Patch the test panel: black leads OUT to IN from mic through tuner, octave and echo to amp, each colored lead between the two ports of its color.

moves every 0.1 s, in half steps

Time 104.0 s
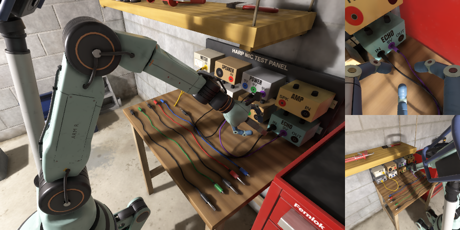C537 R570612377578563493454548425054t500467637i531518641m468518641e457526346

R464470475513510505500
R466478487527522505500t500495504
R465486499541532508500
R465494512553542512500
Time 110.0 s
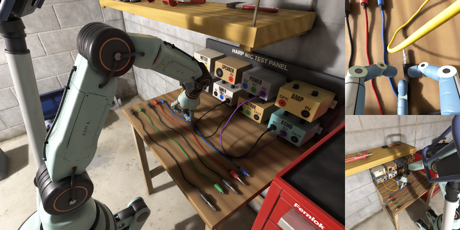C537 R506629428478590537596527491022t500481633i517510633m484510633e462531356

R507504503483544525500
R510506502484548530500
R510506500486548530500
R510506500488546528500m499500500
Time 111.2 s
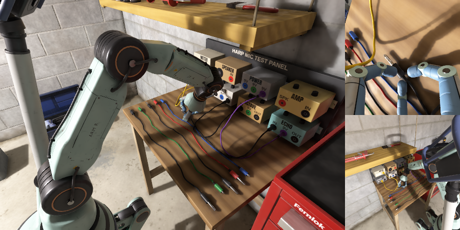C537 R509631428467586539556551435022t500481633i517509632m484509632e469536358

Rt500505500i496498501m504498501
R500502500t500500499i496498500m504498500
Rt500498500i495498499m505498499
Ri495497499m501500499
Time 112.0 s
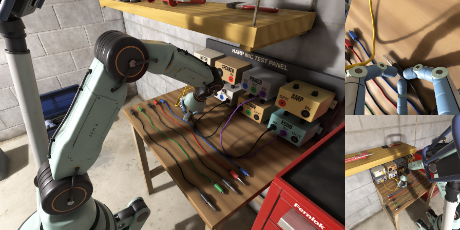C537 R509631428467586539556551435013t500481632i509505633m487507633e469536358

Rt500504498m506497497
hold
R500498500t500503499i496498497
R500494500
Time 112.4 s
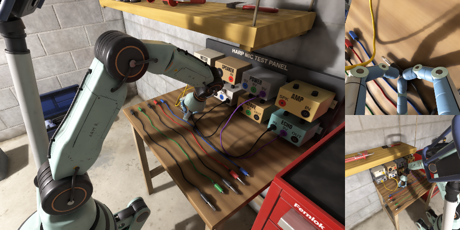C537 R509631428466586539556551435008t500485630i509504632m490505632e469536358

R507488497t500502500i495498497m505498497
R514482492
R523474484t500502500i494497497m506498497
R529466477i493497496
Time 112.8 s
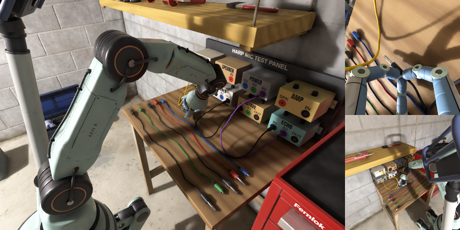C537 R512627427467586539556551435007t500486630i508504632m490505632e469536357

R528460471t500502500
R521458465t500502500m507498496
R510458461
R496456458t500502500m507497496
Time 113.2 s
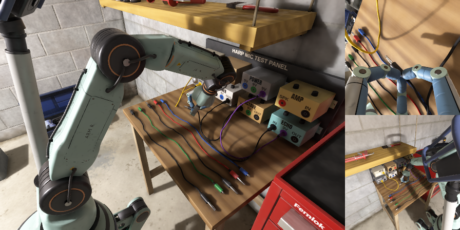C537 R517618419467586539556551435005t500488630i508504632m490504632e468533353

R475458459
R456464463500504500500i492497495
R435472469500510502500m508497495
R418478472501514504500t500501500i492497495
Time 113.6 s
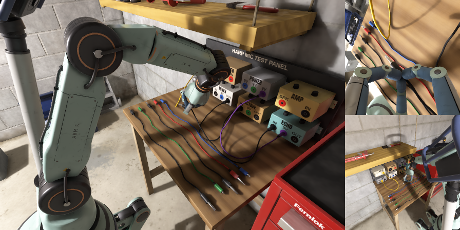C537 R508610411468586541553552433004t500489630i508503633m490503632e457526346

R401482475501518504500t500501500
R392486477501520504500t500502500i491497495m509498495
R405486475501524504500t500502499i490496493m510497494
R430484472501528506500t500503499i489496492m511496493
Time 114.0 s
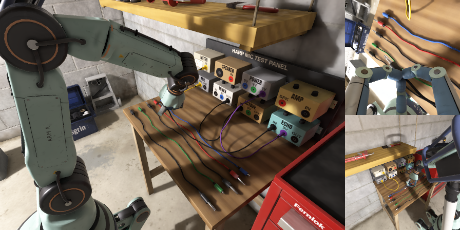C537 R486607406473584547541554426003t500491630i508502633m490503633e436518334

R472482464502536509500i488496492
R516480458504542509500i489497494m510497494
R556480454506546511500t500501500i490497494m509498495
R583480449506552513500t500502499i489497493m510497494
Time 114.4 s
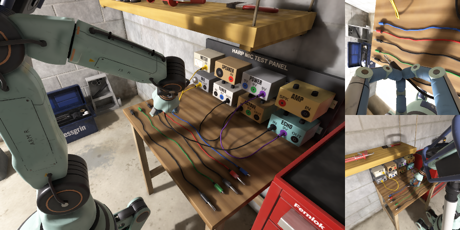C537 R488602397483581557512559420002t500491630i508502633m490502633e425516331

R598484448508556514500t500503499i488496492m512497493
R600488448508556514500m512497492
R603494451509558516500
R604500455511558518500t500504498m512496492
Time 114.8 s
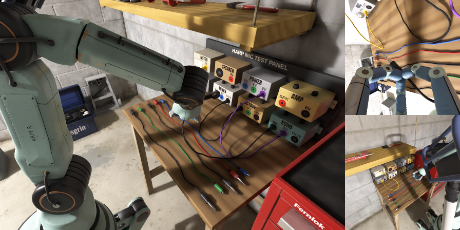C537 R510599386501576566471563428002t500491630i508502634m490502633e431517336

R606504455513560519500i487495491
R608508458515558519500
R605514465517552518500
R605522472517544518500
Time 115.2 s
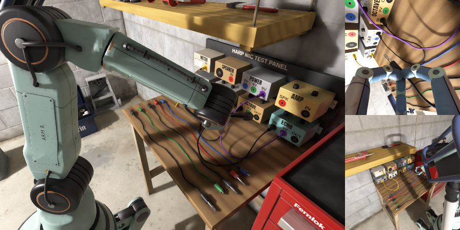C537 R534600377518569570436562455001t500491631i508502634m490502634e444520337

R603530483514534513500
R603540496510526510500
R592544508507520507500
R584544516505514505500
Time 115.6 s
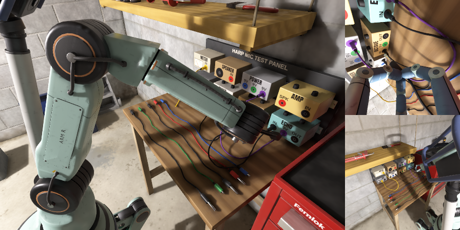C537 R555608375526565571423558475001t500491631i508502634m490502634e462526336

R566540527504508501500
R547538540502504500500
R527534550
R510532551
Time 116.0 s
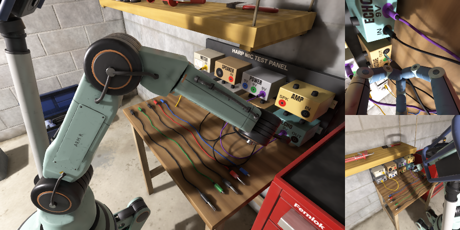C537 R567616383528565571421558479001t500491631i508502634m490502634e473533338

R498528551t500503498i488496491m512497492
R494524552t500502499i489497493m510498494
R491520547
R490516539
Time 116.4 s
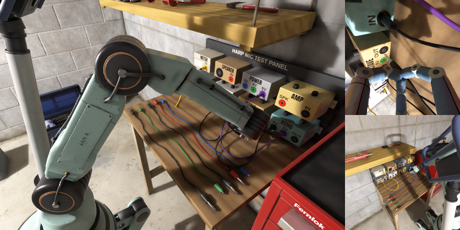C537 R566622394528565571421558479001t500491631i508502634m490502634e475535341

R493512527
R495508517
R497504507
hold
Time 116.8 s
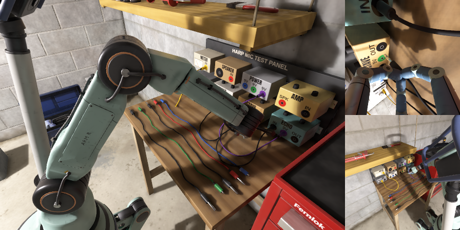C537 R564624398528564571421558479001t500491631i508502634m491502634e475535343

hold
R504500501500504500500
R509500504500510500500
R513502507500510500500
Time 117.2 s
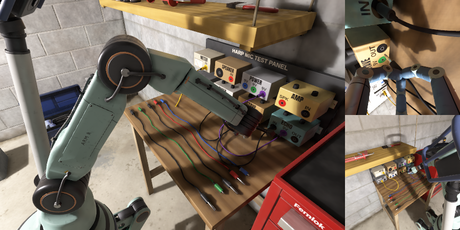C537 R565624398531564570421558482001t500491631i508502634m491502634e475535343

R515502507500510500500
R515502507
R515500507
R515500509
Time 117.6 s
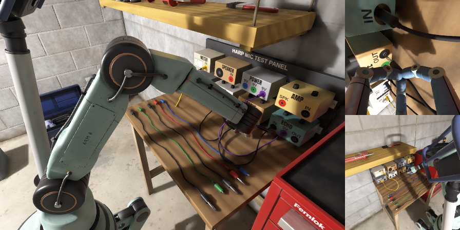C537 R569624400534564569420558485001t500491631i508502634m491502634e476536344

R515500509
R514500511
R516500511
R518500512t500503499m511497493
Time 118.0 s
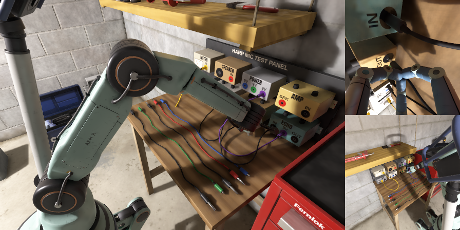C537 R572624402534564569420558485001t500492631i508502634m491502634e478538345

R518500512t500503498i488495491m512496492
R520500514t500503498i487494491m513495491
R523500517
R520500514
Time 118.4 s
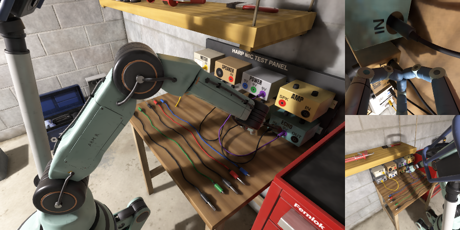C537 R575624404534565568420558485001t500493630i508504634m491504634e480540345

R514500511
R514502511
R512502511500500500500
hold
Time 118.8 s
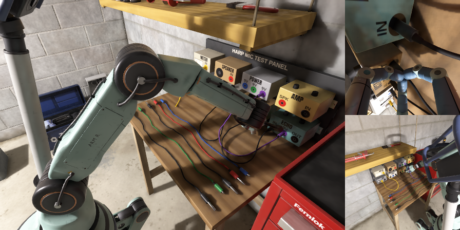C537 R575624404533565568419557485001t500494630i508505634m491505634e481541346

hold
hold
R502502502500500500500
hold
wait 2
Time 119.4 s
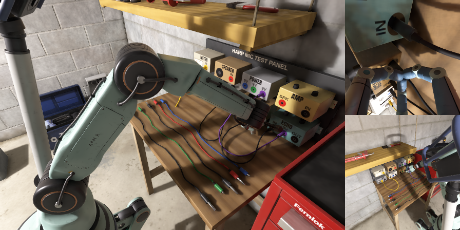C537 R575624404533565568419557485001t500493630i508504634m491504634e481540345

hold
R507502505
R511502508
R512502511
R514504513
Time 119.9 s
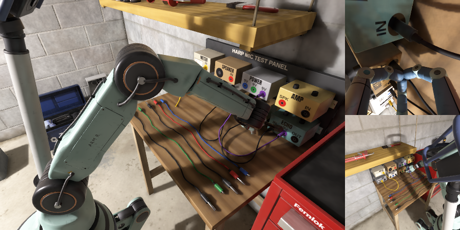C537 R575624404533565568419557485001t500493630i508505634m490505634e481541346

R514504513
R514504513
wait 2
R507504507
R501504504
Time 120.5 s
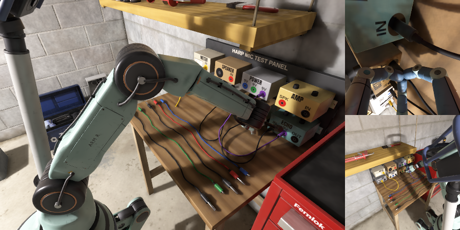C537 R575624404533565568419557485001t500493630i508504633m491504634e481540346

R496504501t500498500i492495494m508496494
R492504498t500493502i501501497m500502497
R492502498t500489503i508506499m494506499
R493500497t500489503i509508500m492508500
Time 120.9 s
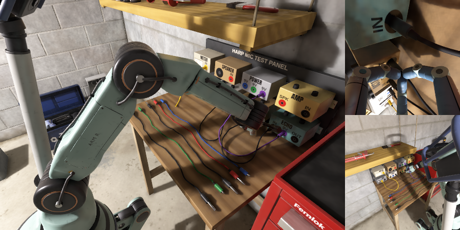C537 R574624404533565568420557485010t500485631i511505632m489506632e480540345

R495498495t500491502i509508500m492506501
R495496493t500493501i506504500
R492490488i504503500m496503500
R489484482t500498500m497502500
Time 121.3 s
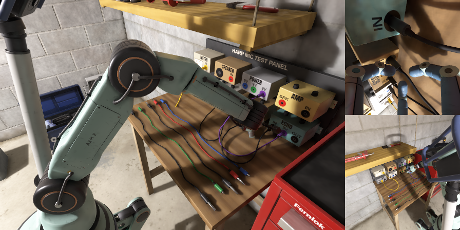C537 R572623401533565568420557485028t500477633i519511632m482511632e478538345

R485480473
R485478464
R486474455
R487476451t500495500i505502500m495502500
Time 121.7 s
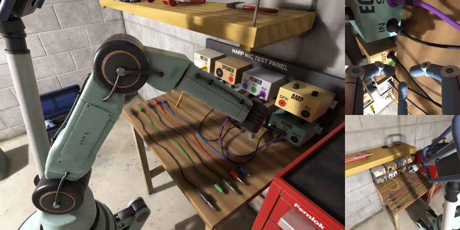C537 R569617393534565568420558485030t500477633i520512632m480512633e474534342

R490472445t500489504i515508510m485508510
R495470444t500483511i517510513m483510513
R495470450t500483513i515509512m485509512
R496472456
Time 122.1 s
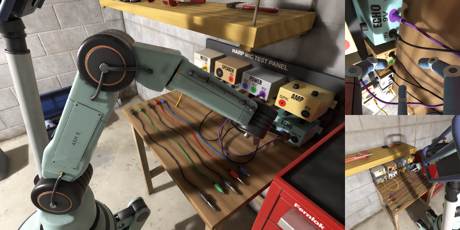C537 R568611381534565568420557485069t500458644i537522645m462522645e470531338

R496478469
R498486479
hold
R500498498t500499499
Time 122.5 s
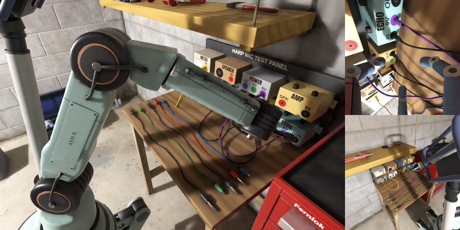C537 R567608377533565568419557485074t500455646i539523646m461523646e468530336

Rt500499500
hold
Rt500505496i495497495m505497495
R493500505495494493500t500510491i490494488m510494488
R482500511490486488500t500513487i489493487m511493487
R465502522486476479500t500511490i490494491m510494491
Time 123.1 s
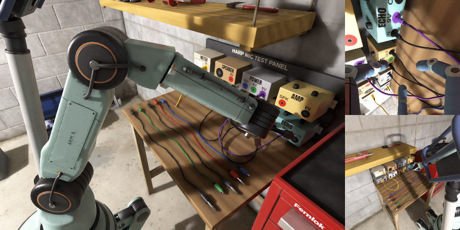C537 R565608378533566568423560479053t500464638i530517637m470517637e467529337

R451504531479466470500t500508494i491495496m509495496
R437502539473454462500i491495499m509495499
R428504543470446457500t500503499i495497499m505497499
R425506549470444455500t500504500i495497500m505497500
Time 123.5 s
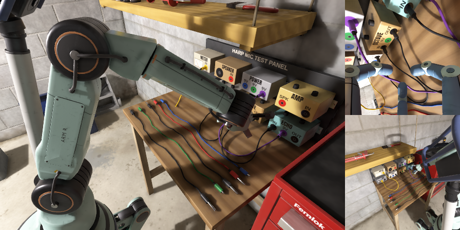C537 R552609386530570565455571446033t500472633i520512633m480512633e457524339

R425506551472442458500t500505500i496498500m504498500
R425506553472442458500t500507500
R422508556472440458500
R419508560473438458500t500501500
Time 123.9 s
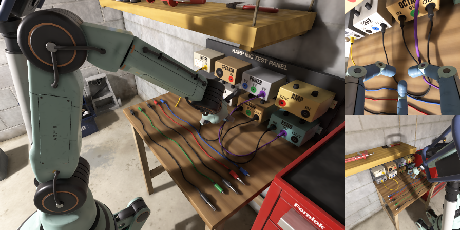C537 R535611398527574562508562422023t500479633i517510633m483510633e447521339

R421508558473438460500t500500499i497498498m503498498
R423508558475438461500t500499500i499500500m500500499
R421508558477436461500t500502499i497498498m503498498
R421508558477436461500t500502501i501501501m499501501
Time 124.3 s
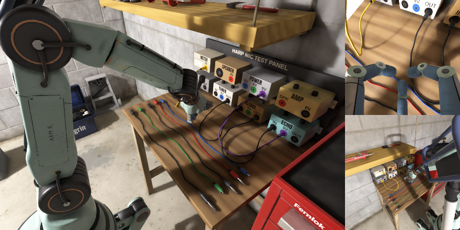C537 R517613411522578558561536429021t500479632i515509632m485509632e440519337

R423508558477436463500
R425510561478436465500i502501501m498501501
R426512565480434466500
R426514567481432464500
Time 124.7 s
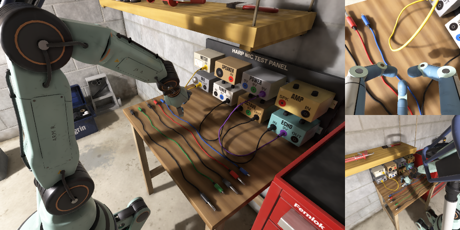C537 R500615424517582554594503465021t500481633i516509633m484510633e439518336

R430516568482434466500
R437516563483440470500
R449512553488450475500
R464508538491462484500
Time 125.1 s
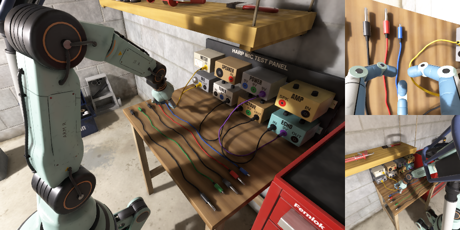C537 R487619438514585551597478509022t500481633i516510633m483510633e443520341

R477506524494476491500
R489504512499488496500
R495500503
hold
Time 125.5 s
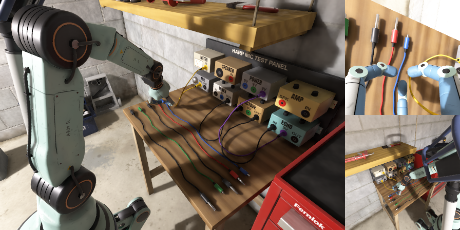C537 R483620441512586550594474521022t500481633i516510633m483510633e443521343

hold
R501502504498492500500
R500502510494480499500
R499506516492464500500
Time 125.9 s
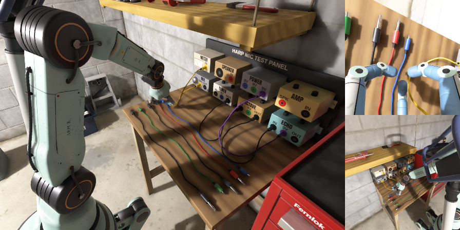C537 R483620442509587549592474529022t500481633i516510633m483510633e444521344

R500508522491448502500
R499508528494440501500
R498508530496436501500
R498508530499434504500
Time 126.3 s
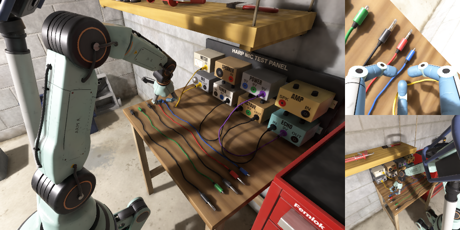C537 R482621447488589543572477566022t500481633i516510633m483510633e450526354

R500510531503434505500
R499512528507440505500
R497516526509448506500
R498522522507462503500
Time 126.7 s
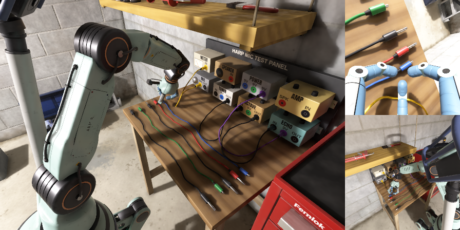C537 R481624453466587536536476590022t500481633i516510633m483510633e459534365

R499526518506478501500
R498526510
R499524504500502500500
R500516500500506500500
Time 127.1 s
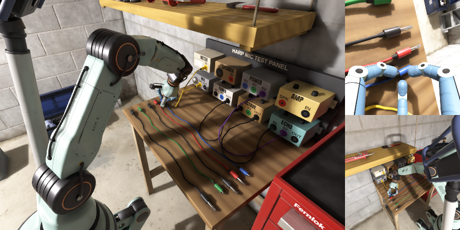C537 R481630456463586535528474592022t500481633i516510633m483510633e461537369

R500510500500506500500
R502504498500504500500
R500502500500502500500
R500502500
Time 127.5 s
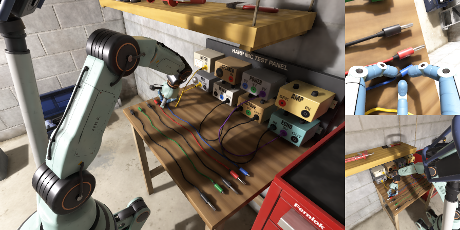C537 R481631456464586536531475592021t500481633i516510633m484510632e461537369

hold
Rt500499500
hold
hold
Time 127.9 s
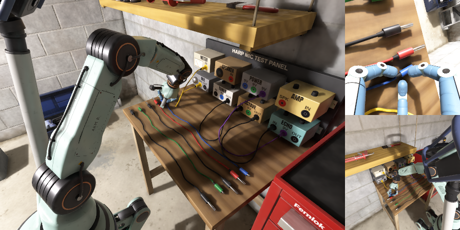C537 R481631456464586536531475592022t500481632i516510633m484510632e461537369

R500504500t500502500i498499500m501499501
Rt500505500i496497500m504498500
hold
Rt500504500i495497500m504497500
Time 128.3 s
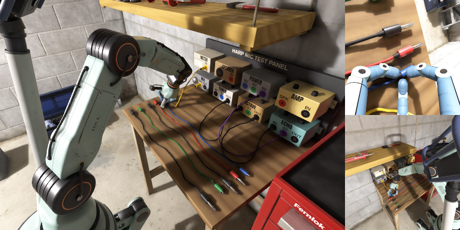C537 R481631456464586536531474592014t500485632i514508633m487508632e461537369

Rt500504500i500500499m504497500
Rt500499500m504497500
Ri501500500m504497500
Rm502499500
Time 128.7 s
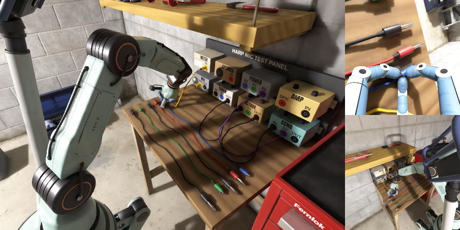C537 R481631456464586536531474591011t500486632i514508632m491506633e461537369

Rt500503499i497498499m502498498
Rt500505498i495498497m503498496
hold
R500500500
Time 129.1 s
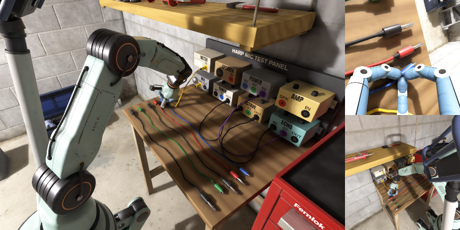C537 R481631456464586536531474592007t500488632i510506630m491505632e461537369

R500494500i498499500m504498498
R500484500t500503498i498498500m505497497
R498472500500502500500t500504498i498498499
R495456493500506500500i498498499m505496496
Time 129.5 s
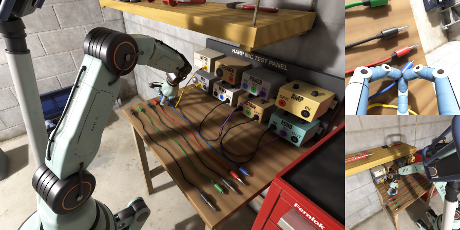C537 R481627456464586537532475591004t500489631i509505629m492506632e461536368

R494440480500512502500i498499499
R494428466498522502500t500504498
R495422454496534501500m505495496
R507426442494546501500
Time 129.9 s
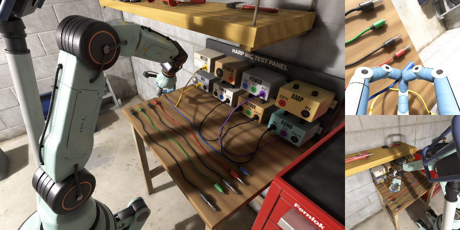C537 R480611447472586542551477583003t500490631i507504628m492506632e453527356

R526436438490556500500t500505498i498499500m507494495
R551450439486566497500t500505497i497498499m508494494
R571462438485574493500t500506497i496498499
R584474445487578491500t500506496m509493493
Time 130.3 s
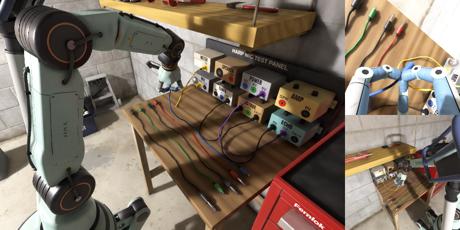C537 R493601434496590542585481548002t500490632i506503629m492506633e444521342

R591486452492578488500
R595504463498578487500t500507496i496498498
R594520476505578487500
R594532490511576484500
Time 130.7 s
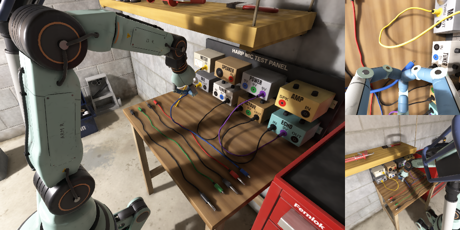C537 R515602426528589536596473493001t500491632i506503629m493507633e443520340

R590544499516572483500
R580550509519562485500
R570552520519550485500
R558550528514538489500
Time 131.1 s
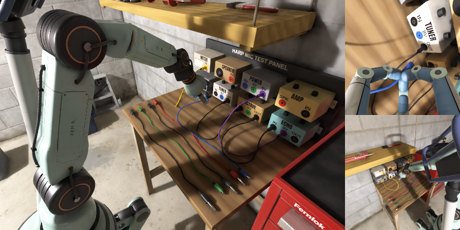C537 R532612429551581530580469449001t500491632i506503629m493507633e449523348

R546546537512524492500
R535540541507512495500
R525536541
R519532538t500506496i498499499m508493494
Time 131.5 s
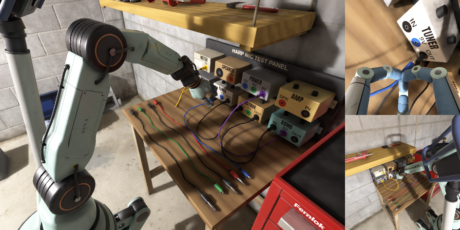C537 R539620437555578529575469442001t500491632i506503629m493507633e457529357

R516526534t500505497m507494495
R512518525
R507512516i498499499
R502508509500500498500
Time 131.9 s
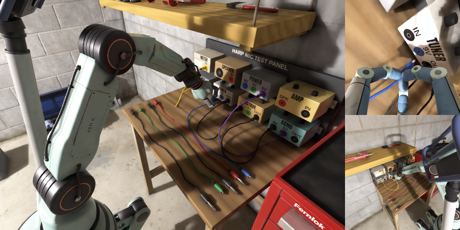C537 R541624442555578529575469442001t500491633i506503629m493507633e460533363

hold
R500500500
hold
hold
R504500503500498502500
